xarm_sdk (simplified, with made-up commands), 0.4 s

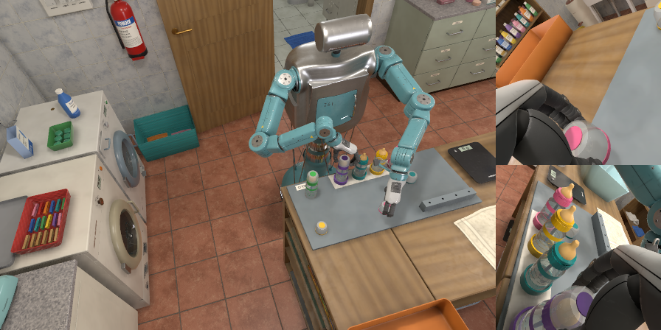R 418 -88 1012, 0 -1 -100, 50 87 -1, 47, tips 13 14 124, 21 76 124, 4 75 124. L 643 -6 940, 0 0 -100, -87 50 0, 40, tips 15 -19 124, 22 -74 125, 4 -74 125. Base. Camera 1177 -623 2063, -64 10 -76, 26 96 -9
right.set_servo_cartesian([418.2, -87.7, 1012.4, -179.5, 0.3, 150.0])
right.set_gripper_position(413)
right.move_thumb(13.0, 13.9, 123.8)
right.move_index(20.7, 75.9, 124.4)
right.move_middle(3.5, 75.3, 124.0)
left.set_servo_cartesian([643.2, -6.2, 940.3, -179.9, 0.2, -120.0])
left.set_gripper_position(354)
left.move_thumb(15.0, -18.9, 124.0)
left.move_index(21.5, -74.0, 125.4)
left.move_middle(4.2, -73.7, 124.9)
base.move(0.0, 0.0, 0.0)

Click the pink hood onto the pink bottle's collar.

right.set_servo_cartesian([418.8, -87.5, 1027.0, -179.4, 0.3, 150.0])
right.set_gripper_position(534)
right.move_thumb(15.0, 8.5, 124.4)
right.move_index(20.7, 84.1, 125.3)
right.move_middle(4.5, 83.9, 125.0)
left.set_servo_cartesian([596.6, 34.0, 980.7, -180.1, 0.0, -120.0])
left.set_gripper_position(224)
left.move_thumb(19.2, -58.1, 109.8)
left.move_index(20.2, -46.6, 117.2)
left.move_middle(4.7, -60.3, 120.9)
base.move(-0.2, -0.2, 0.0)
